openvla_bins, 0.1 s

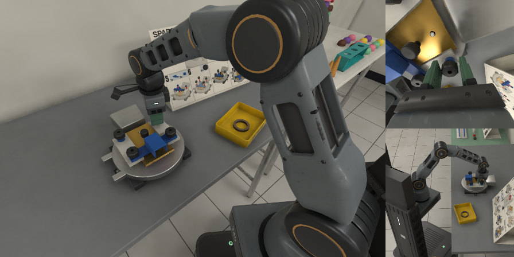R -119 -41 643, -2 70 72, -33 -68 65, 39. Base. Camera 529, 2 -70 -71

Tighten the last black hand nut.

128 128 128 128 120 120 123 128 128 128
